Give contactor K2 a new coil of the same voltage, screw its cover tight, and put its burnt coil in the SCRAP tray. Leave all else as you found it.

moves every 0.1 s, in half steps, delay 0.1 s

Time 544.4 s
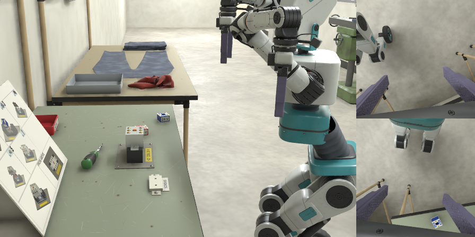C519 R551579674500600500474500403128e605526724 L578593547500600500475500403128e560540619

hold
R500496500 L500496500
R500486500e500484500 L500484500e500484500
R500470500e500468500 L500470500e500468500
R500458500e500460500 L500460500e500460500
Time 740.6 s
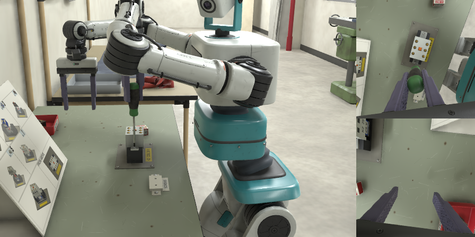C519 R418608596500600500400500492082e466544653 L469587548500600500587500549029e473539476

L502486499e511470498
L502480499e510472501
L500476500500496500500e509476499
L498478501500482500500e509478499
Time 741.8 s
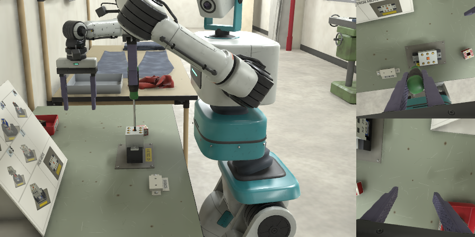C519 R418608596500600500400500492082e466544653 L469573551501600500472500596029e483518478

L498498534501392502500e519464531
L498500534501390502500e513474532
L497500533500390500500e512476535
L497500533500392500500e518472536
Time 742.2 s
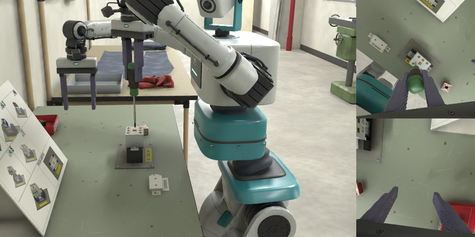C519 R418608596500600500400500492082e466544653 L469573558501600500410500543029e487511485

L498500534500392500500e524468539
L498500534500392500500e525470541
L497498533500392500500e526472543
L497498533500392500500e529474543
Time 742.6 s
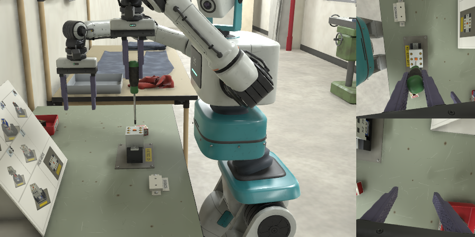C519 R418608596500600500400500492082e466544653 L468573565500600500407501462029e493505494

L497500533501392502500e511490538
L497500533501392502500e498502532
L496500531500392500500e493508530
L496504528500392500500e489514528
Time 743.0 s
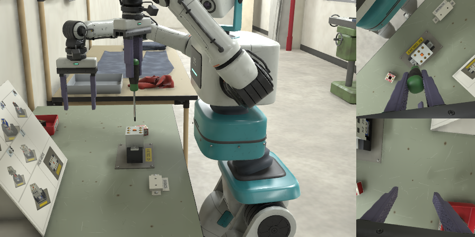C519 R418608596500600500400500492082e466544653 L467573572499600500456500410029e494503500

L499508524500392500500e489512521
L500518514500390500500e490510511
L500530504501390502500e489510502
L500534500501394502500e494506499
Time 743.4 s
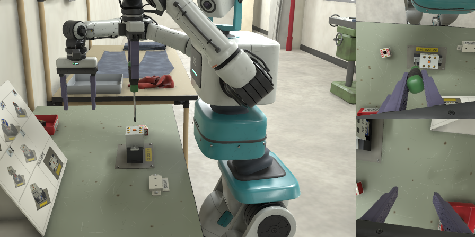C519 R418608596500600500400500492082e466544653 L467578576499600499547500412029e492506505

L499530498502402499500e492506498
L502522499502426499500e494504499
L499514498500452500500
L500506500500476500500
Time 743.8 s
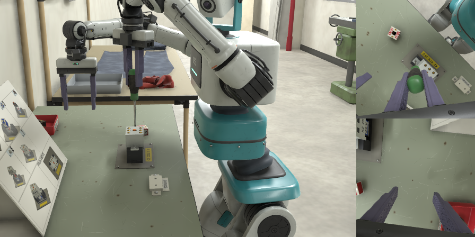C519 R418608596500600500400500492082e466544653 L467583576500600500587500451029e491507505

L501502502500492500500
hold
hold
L500504500
L498510501
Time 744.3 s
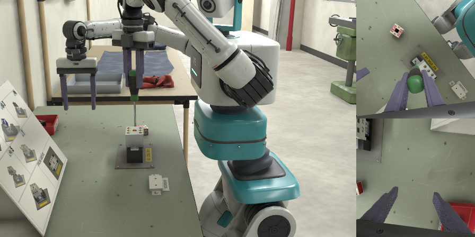C519 R418608596500600500400500492082e466544653 L467583576500600500589500454029e491507506

L498514501
L500516500500506500500
L500510500500542500500
L500504500500582500500e478522490
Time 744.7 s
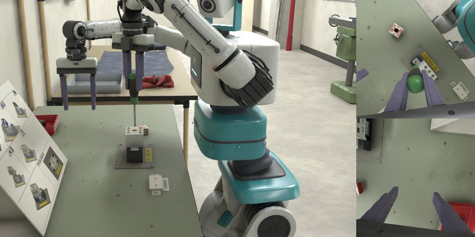C519 R418608596500600500400500492082e466544653 L467586576500600500588500453029e490508506

L498504501500600500500
L498504501500602500500
L498504501502602499500e477530489
L497504499502602499500
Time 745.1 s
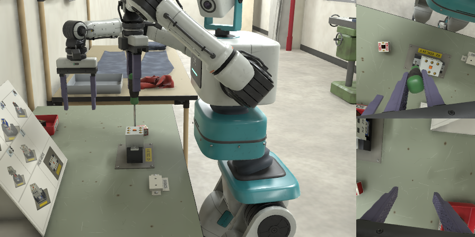C519 R418608596500600500400500492082e466544653 L467586576499600499529500404029e484515503

L498504501502602499500
L498504501500604500500e480526494
L499504503500604500500
L501504502503602501500
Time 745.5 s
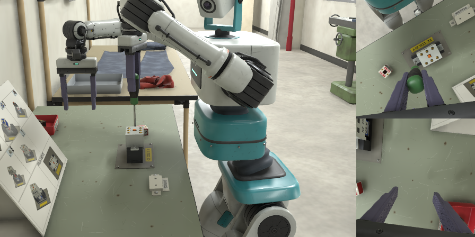C519 R418608596500600500400500492082e466544653 L467586576500600500462500407029e480520503

L500504500503602501500e484526493
L498504501502602499500
L499504503502602499500
L501504502502604499500e488524500
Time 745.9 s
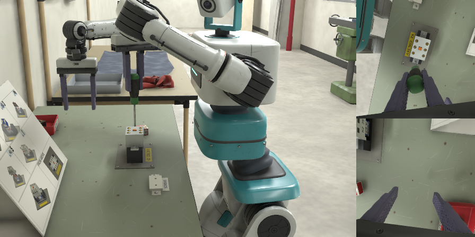C519 R418608596500600500400500492082e466544653 L467586576500600500405500469029e476527502

L501504502502604499500
L501504502502602499500
L501504502502602499500e490524499
L500504500502604499500
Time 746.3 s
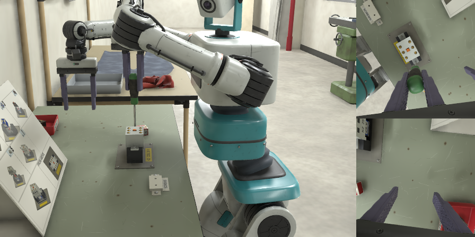C519 R418608596500600500400500492082e466544653 L467586576500600500407500536029e474531503

L500504500502604499500
L500504500502602499500e496508498
L500504500502602499500e501494494
L500504500502602499500
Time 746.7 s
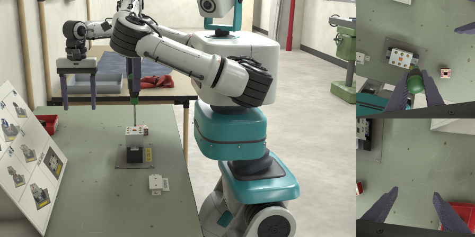C519 R418608596500600500400500492082e466544653 L467586576500600500468500595029e473533503

L500504500499602498500e502498499
L500504500499604498500e503494501
L500504500500604500500
L500504500502602499500e499500498
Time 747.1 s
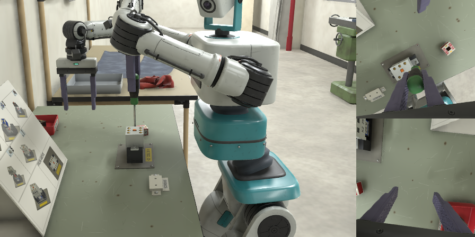C519 R418608596500600500400500492082e466544653 L467586576500600499544501590029e473534503

L499504498501602497500e502494499
L499502498500594500500
L500496500500552500500
L500490500500502500500
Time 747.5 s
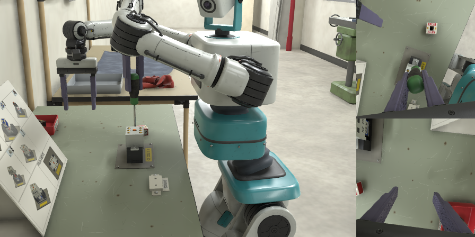C519 R418608596500600500400500492082e466544653 L467586576500600500591500540029e473534503

L500492500500450500500
L500496500500414500500e508478497
L500498500500400500500
L500498500500398500500e510476496
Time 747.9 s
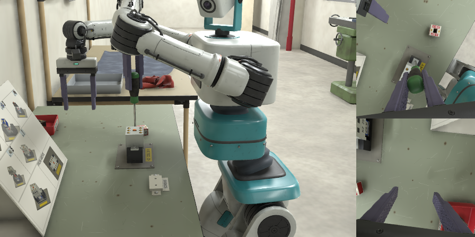C519 R418608596500600500400500492082e466544653 L467585576500600500565500576029e474531503

L502500499500400500500
L502500499500398500500e512476497
L501500502500398500500
L499498503500398500500e514474500
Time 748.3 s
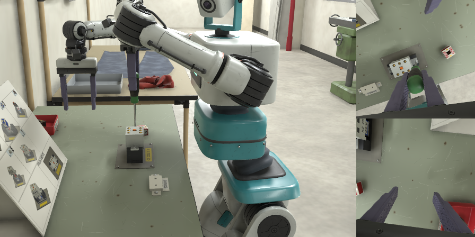C519 R418608596500600500400500492082e466544653 L467585576501600500493500600029e477526502

L500498500500398500500
L500498500500398500500
L500500500500398500500
L498500501500398500500
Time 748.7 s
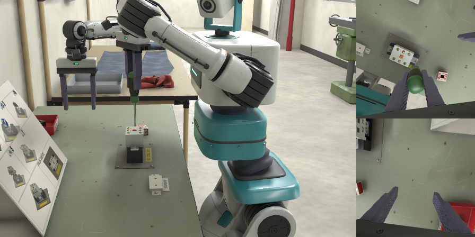C519 R418608596500600500400500492082e466544653 L467585576500600501424500566029e479521502

L500500500500398500500e517474504
L500500500499398498500
L501500502500398500500e520472506
L500500500500398500500
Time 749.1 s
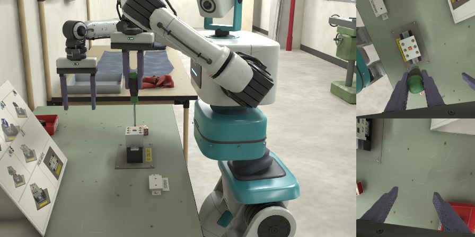C519 R418608596500600500400500492082e466544653 L467585576500600501400500493029e483515503

L500498500500398500500e524470509
L500498500500398500500
L500500500500398500500e529470513
L500500500500400500500
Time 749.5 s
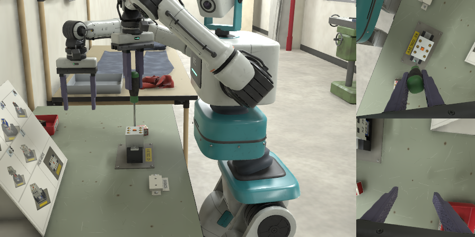C519 R418608596500600500400500492082e466544653 L467585577500600501435500424029e489509505

L500498500500398500500e513488506
L500498500500398500500e498502501
L499500498500398500500e498502501
L499502498500406500500e494504499
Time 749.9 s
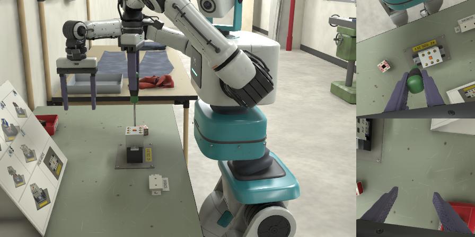C519 R418608596500600500400500492082e466544653 L467585576499600500507500400029e491507506

L500508500500442500500
L500512500500480500500
L500510500
hold
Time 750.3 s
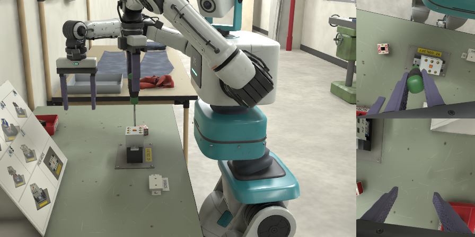C519 R418608596500600500400500492082e466544653 L467586576500600500542500409029e490508506

hold
L500506500500544500500
L502506499500588500500
L502506499502604499500
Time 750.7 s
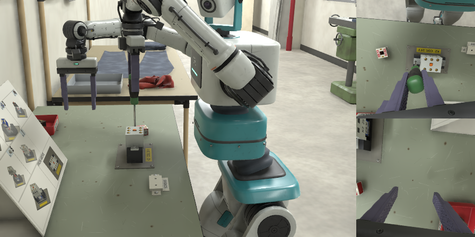C519 R418608596500600500400500492082e466544653 L467586576499600499521500402029e489509505

L500506500502606499500e473532486
L500506500502606499500
L500506500500606500500e477532493
L500506500500606500500
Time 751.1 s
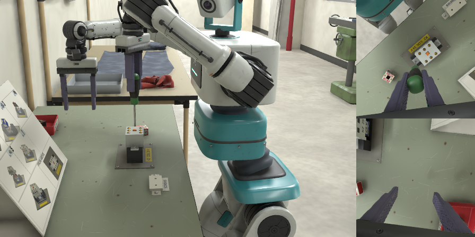C519 R418608596500600500400500492082e466544653 L467586576499600500445500417029e483516502

L500506500502606499500e479530497
L500506500501606497500
L501504502502606499500
L501504502500608500500e484528501
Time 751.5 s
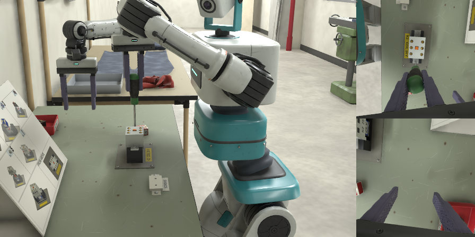C519 R418608596500600500400500492082e466544653 L467586576500600500400500491029e477524502

L500504500502608499500
L500504500502606499500e487526498
L502504499502606499500
L503504501500606500500
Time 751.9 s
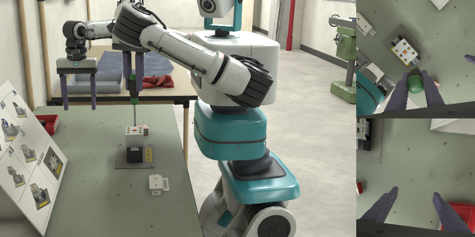C519 R418608596500600500400500492082e466544653 L467586576500600500424500565029e475530502

L503504501499606498500e490522504
L500504500499606498500
L501504497501606497500
L501504497501606497500e499502498
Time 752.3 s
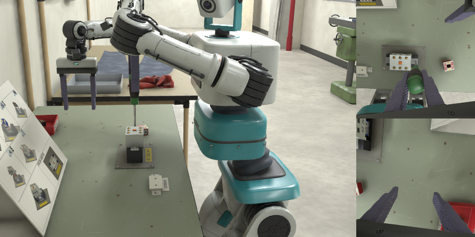C519 R418608596500600500400500492082e466544653 L467586576500600500494500600029e473535503

L500504500499606498500e503494501
L500504500499606498500
L502504499499606498500e500500500
L501504497500606500500e502492496
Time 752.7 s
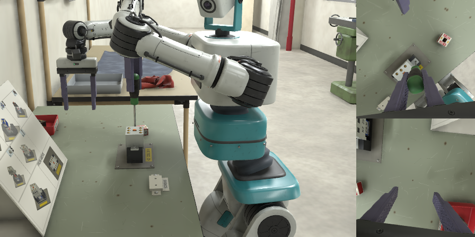C519 R418608596500600500400500492082e466544653 L467586576500600500559500581029e473535503

L501504497500598500500
L499498498499554498500
L499490498499502498500
L502490499499452498500e507482500
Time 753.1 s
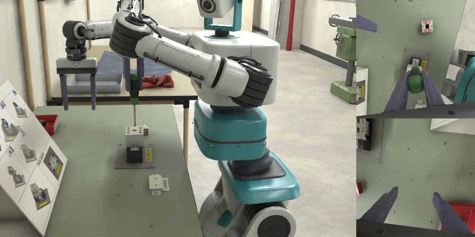C519 R417608596500600500400500492082e466544653 L467585576500600500590500543029e473534503

L503496501498416501500e509476499
L500498500498400501500
L500500500500398500500e509480495
L498500501501398502500
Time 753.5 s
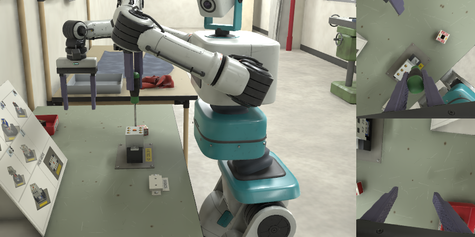C519 R418608596500600500400500492082e466544653 L467585576501600499541500591029e475530503

L500498500500398500500e511476495
L501498502500398500500
L501500502500398500500e513476499
L501500502500398500500
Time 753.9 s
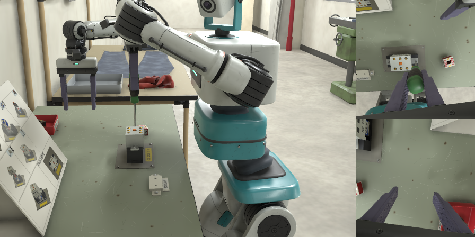C519 R418608596500600500400500492082e466544653 L467585576501600500474500596029e477526502

L500498500500398500500
L500500500500398500500
L500500500500398500500
L500500500498398501500e517474504
